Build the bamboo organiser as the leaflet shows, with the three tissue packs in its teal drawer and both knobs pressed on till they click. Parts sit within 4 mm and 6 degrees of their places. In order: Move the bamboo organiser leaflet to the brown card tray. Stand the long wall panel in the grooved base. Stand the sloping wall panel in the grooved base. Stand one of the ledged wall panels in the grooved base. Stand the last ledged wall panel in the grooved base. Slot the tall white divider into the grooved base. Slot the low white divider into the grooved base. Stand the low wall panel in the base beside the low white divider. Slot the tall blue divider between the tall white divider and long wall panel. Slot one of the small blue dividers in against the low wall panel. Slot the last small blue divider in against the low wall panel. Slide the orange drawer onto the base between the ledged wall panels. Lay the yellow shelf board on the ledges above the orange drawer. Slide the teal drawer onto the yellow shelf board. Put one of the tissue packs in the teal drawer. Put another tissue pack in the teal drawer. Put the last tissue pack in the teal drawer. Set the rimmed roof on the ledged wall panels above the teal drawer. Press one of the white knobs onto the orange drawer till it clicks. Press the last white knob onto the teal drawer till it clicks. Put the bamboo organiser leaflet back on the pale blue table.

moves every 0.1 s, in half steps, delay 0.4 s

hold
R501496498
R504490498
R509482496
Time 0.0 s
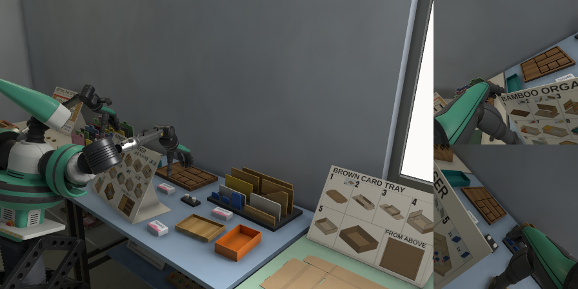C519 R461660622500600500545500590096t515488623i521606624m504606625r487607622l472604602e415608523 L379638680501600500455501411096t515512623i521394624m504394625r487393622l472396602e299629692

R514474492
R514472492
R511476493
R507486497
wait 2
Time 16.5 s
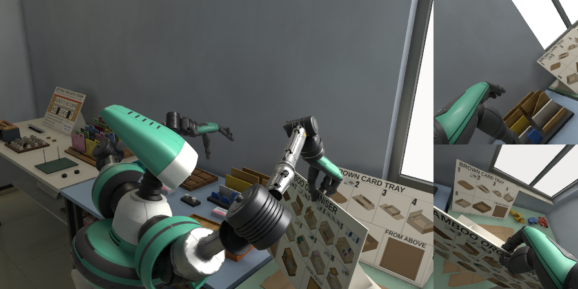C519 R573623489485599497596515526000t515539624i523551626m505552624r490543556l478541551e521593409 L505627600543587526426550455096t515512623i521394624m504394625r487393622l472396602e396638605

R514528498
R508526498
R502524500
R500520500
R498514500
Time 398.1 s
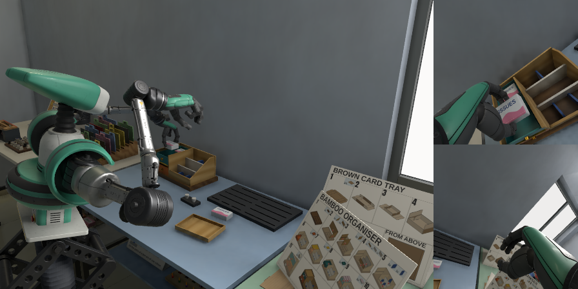C519 R482588546543586526573450546018t515530624i524563625m507563625r490541566l479539559e460620465 L443667725499600500430499429045t515485624i523425625m506425625r490458556l478458551e346618680

L500500500
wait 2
L500504500502500499500
L500508500503502498500
L500520500
L500528500503502501500
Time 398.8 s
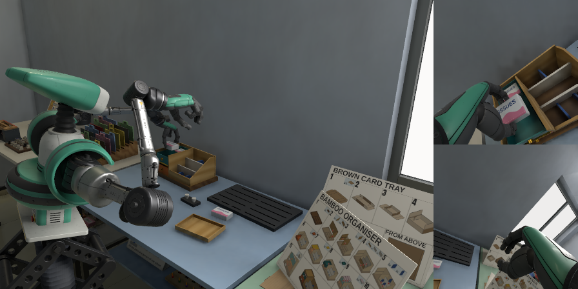C519 R482588546543586526573450546018t515530624i524563625m507563625r490541566l479539559e460620465 L443669727499600500430500429045t515485624i523425625m506425625r490458556l478458551e346618680

L500536500
L500538500502500499500
L500540500
L500538500
L500530500
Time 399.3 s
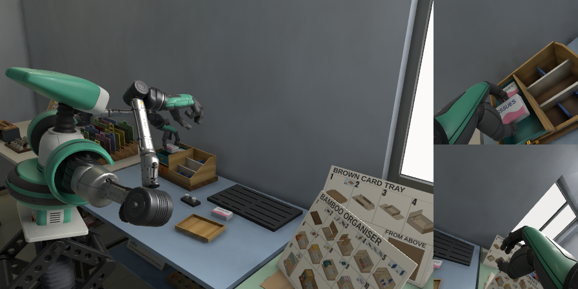C519 R482588546543586526573450546018t515530624i524563625m507563625r490541566l479539559e460620465 L443673727500600502429501430045t515485624i523425625m506425625r490458556l478458551e346619680

L500524500
L500516500
L500510500
hold
hold
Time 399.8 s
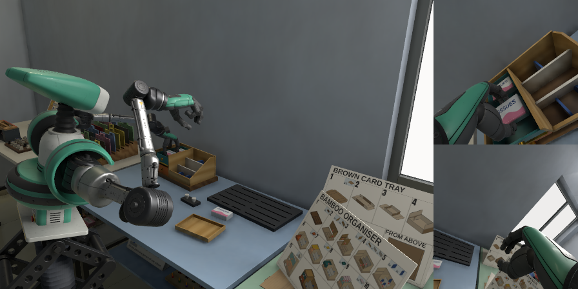C519 R482588546543586526573450546018t515530624i524563625m507563625r490541566l479539559e460620465 L443682727500600503429502430045t515485624i523425625m506425625r490458556l478458551e346622679

hold
Lt500494500i500503500m500502500
Lt501500500i500501500m500501500
Lt500501500i500499500m500499500
Lt500501500i500498500m500498500
Lt500502500i500497500m500497500
Lt500503500i500497500m500497500
Lt500504500i500494500m500494500r500500503l500501503
